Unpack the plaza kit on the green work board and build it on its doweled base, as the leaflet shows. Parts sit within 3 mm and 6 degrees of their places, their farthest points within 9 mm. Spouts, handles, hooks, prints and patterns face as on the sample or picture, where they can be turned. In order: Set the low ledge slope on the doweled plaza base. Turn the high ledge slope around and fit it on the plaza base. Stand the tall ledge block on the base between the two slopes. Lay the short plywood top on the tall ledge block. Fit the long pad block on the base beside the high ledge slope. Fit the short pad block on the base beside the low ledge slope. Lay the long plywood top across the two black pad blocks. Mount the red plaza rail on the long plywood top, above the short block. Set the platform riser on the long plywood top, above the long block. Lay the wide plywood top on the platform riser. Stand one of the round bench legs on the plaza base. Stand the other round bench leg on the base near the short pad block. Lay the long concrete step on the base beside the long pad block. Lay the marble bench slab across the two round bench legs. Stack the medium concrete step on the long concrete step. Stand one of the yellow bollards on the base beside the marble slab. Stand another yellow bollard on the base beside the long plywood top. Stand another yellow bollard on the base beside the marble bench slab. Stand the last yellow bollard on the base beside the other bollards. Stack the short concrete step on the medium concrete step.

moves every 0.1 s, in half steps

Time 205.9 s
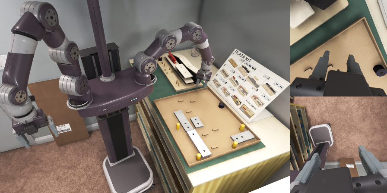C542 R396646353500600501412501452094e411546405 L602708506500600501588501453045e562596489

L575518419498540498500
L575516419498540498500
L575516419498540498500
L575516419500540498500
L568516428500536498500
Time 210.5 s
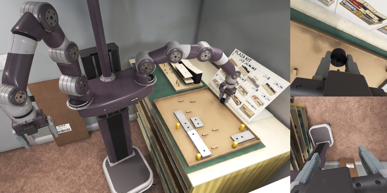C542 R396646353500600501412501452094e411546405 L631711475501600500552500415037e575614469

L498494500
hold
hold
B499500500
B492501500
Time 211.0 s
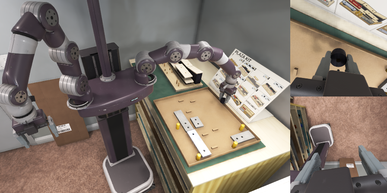C542 R397646353500600501412500452094e411546405 L631711475500600500552500415037e574614469

B479504500
B463506500
B451508500
B444509500
B442510499
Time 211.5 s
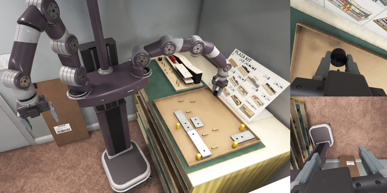C542 R389645376500600501412500453094e405546425 L624711497501600500552499415037e568613488

B445509499
B452508500
B465505500
B480503500
hold
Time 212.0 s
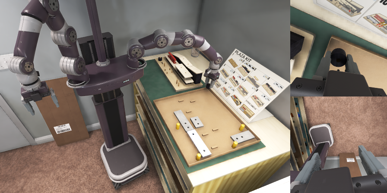C542 R382645394500600500412500453094e397546445 L617711515501600499552499414037e561614508

hold
hold
hold
hold
hold
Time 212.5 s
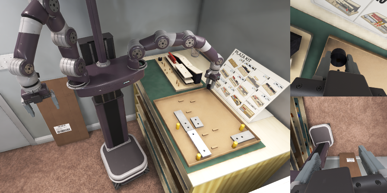C542 R383646393500600501412500453094e397546445 L618711514500600500552500414037e561614508

hold
hold
hold
hold
L493486507
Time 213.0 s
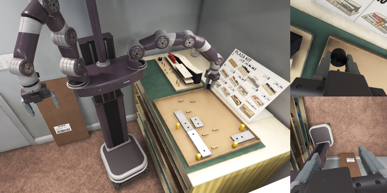C542 R383646393500600501412501453094e397546445 L618711514500600500552500414037e561614508

L486472516
L474448529
L465430540
L455416549
L453414550
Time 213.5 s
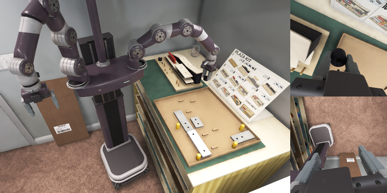C542 R383646393500600501412500453094e397546445 L610695524501600500552499414037e556598513

L460430545
L467450538
L467474538
L460490545
L448498560
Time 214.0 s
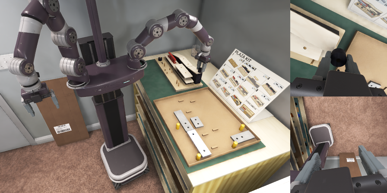C542 R383646393500600501412500453094e397546445 L600687535501600500552499414037e548587519

L438500575502500500500
L431506580
L429510581
L427516581
L426518585
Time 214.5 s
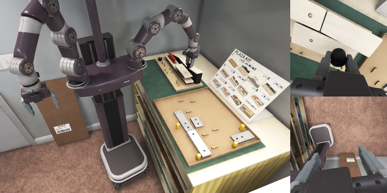C542 R383646393500600501412501453094e397546445 L584689555501600500552500414037e540583531

L426518587
L426518587
L426520587
L426520587
L424520587
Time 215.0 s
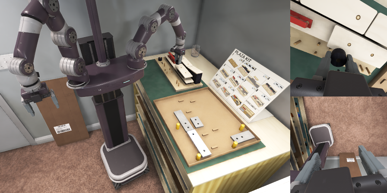C542 R383646393500600501412501453094e397546445 L563695581501600500552500414037e531586546

L424524585
L428526585
L429530583
L433532578
L441534569
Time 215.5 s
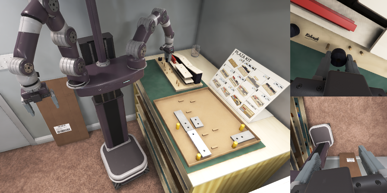C542 R382646393500600501412501453094e397546445 L545703603500600500552500414037e521595560

L460530547
L479524523500500500500
L493514507
hold
hold
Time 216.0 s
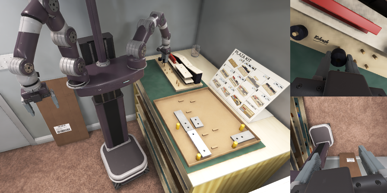C542 R383646393500600501412501453094e397546445 L541708608500600500552500414037e517601565

hold
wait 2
L501496496
L503496496
hold
hold
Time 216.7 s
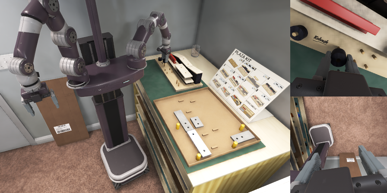C542 R382646393500600501412501453094e397546445 L541708608500600500552500414037e518601565

hold
L499500496
L499504496
L498508498
L498508498502500500500
L498508498
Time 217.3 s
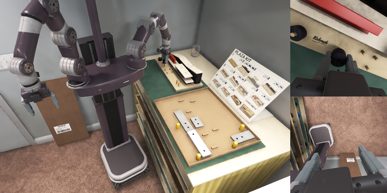C542 R382646393500600501412501453094e397546445 L541710608500600501552500414037e518602565

L499508496
L498508498
L498508498
L498508498
L500510498
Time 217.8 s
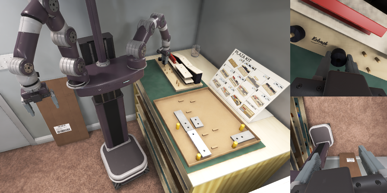C542 R382646393500600501412501453094e397546445 L541712608500600501552501414037e518604565

L501510496
L499512496
L498512498
L500512498
L500510498
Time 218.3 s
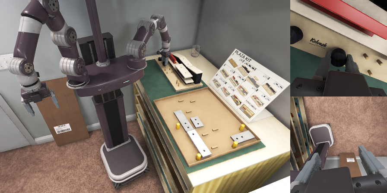C542 R382646393500600501412501453094e397546445 L541715608500600501552501414037e518606566

L498510498
L498510498
L500510498
L500510498
L498510498
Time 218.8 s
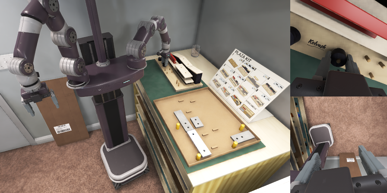C542 R382646393500600501412501453094e397546445 L541718608500600501552501414037e519609566

L498512498
L500512498
L500510498
L500514498
hold
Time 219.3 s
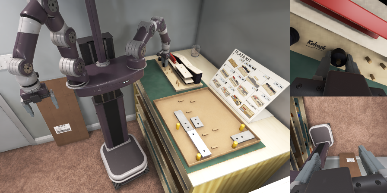C542 R382646393500600501412501453094e397546445 L541719608500600501552501414037e519610567

L501510496
L499504496
L499500496
hold
hold
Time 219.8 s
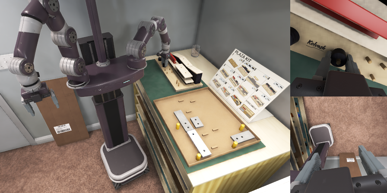C542 R382646393500600501412501453094e397546445 L541719608500600501552501414036e519609567

L499500496500500502510
L499500496500500502508
L500500498
hold
hold
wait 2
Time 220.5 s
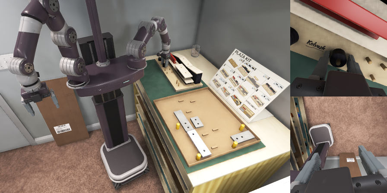C542 R382646393500600501412501453094e397546445 L541720608499600501552501414044e519610567

L498484498
L500468498500500498500
L501450494
L504440484500504500518
L513450463500510500500
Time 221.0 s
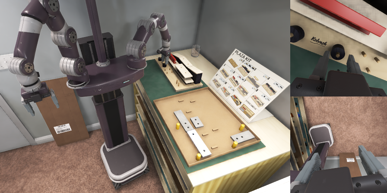C542 R382646393500600501412500453094e397546445 L541710607500600501551501414046e518602564

L522468440498518500500
L533480418498526500500
L539482402500532500500
L542482395500534500500
L542484393498534500500
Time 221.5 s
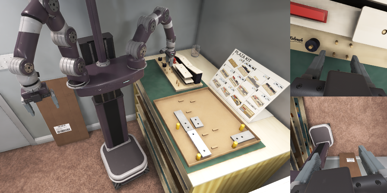C542 R383646393500600501412500453094e397546445 L550704586501600501529501404063e524590553

L540486396498534500500
L537488404498532500500
L532490413498528500500
L527496417498526500500
L526498409500528500500
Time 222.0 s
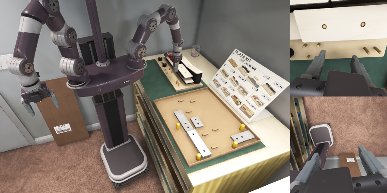C542 R383646393500600501412500453094e397546445 L559702561501600501502501400063e532584539

L528500397500532500500
L527498389498534500500
L523498386498536500500
L520500392498534500500
L514502397498532500500
